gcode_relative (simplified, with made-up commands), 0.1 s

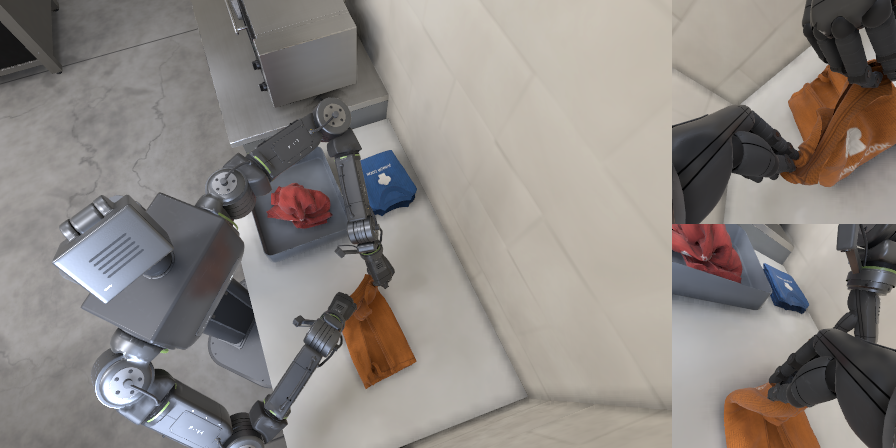R 367 122 137, -2 6 -100, 7 100 6, 1, tips 13 31 106, 19 43 106, 4 46 106, -11 39 103, -23 40 91. L 436 235 136, 0 0 -100, -81 59 0, 0, tips 10 -37 105, 19 -44 106, 3 -47 105, -11 -38 102, -23 -40 91. Base. Camera 488 -47 1208, -20 34 -92, 92 40 -5

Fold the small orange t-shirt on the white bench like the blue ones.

T1 G91 G1 X9.1 Y-8.1 Z-0.7 A0.4 B0.5 C-0.5 S0.0
T2 G91 G1 X7.8 Y-7.5 Z-0.2 A1.0 B0.9 C0.7 S0.0
